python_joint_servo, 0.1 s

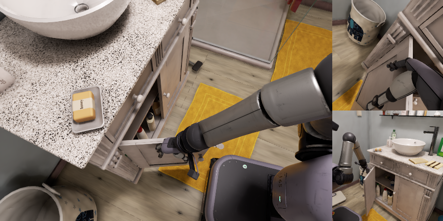R joints 157 -9 16 127 -15 -4 39, 420 -32 227, -21 12 -97, 98 -3 -22, 81, tips 12 -11 103, 20 88 105, 5 90 106, -8 33 56. Torso joints 443. Camera 400 91 881, 12 -39 -91, -97 -25 -2
arm.servo_j([2.748, -0.165, 0.275, 2.212, -0.267, -0.075, 0.672])
arm.gripper.move(0.081)
arm.move_thumb(0.012, -0.011, 0.103)
arm.move_index(0.020, 0.088, 0.105)
arm.move_middle(0.005, 0.090, 0.106)
arm.move_ring(-0.008, 0.033, 0.056)
torso.move(0.443)

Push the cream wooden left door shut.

arm.servo_j([2.794, -0.220, 0.162, 2.367, -0.277, 0.158, 0.656])
arm.move_index(0.020, 0.089, 0.104)
arm.move_middle(0.005, 0.090, 0.105)
arm.move_ring(-0.008, 0.034, 0.056)
